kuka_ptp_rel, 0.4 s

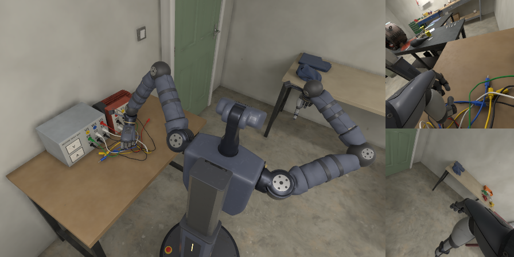R joints 119 47 -78 106 -94 97 -122, 505 -186 397, 0 0 -100, 100 0 0, 96, tips 15 -12 123, 21 106 124, 4 106 125, -13 107 122, -28 104 102. L joints 144 37 112 112 -14 46 -26, 55 586 89, -12 17 -98, 82 57 0, 6, tips 18 -32 106, 18 -62 108, 6 -43 74, -10 -40 66, -21 -39 59. Torso joints 656. Base. Camera -583 -149 1107, 66 32 -68, 49 -87 7

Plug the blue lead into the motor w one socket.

R: PTP_REL {A1 -0.04, A2 0.08, A3 -0.01, A4 0.16, A5 -0.03, A6 -0.04, A7 0.08}
L: PTP_REL {A1 -3.47, A2 1.11, A3 2.82, A4 0.79, A5 -5.23, A6 -7.17, A7 -1.77}
L: GRIP(6.2)
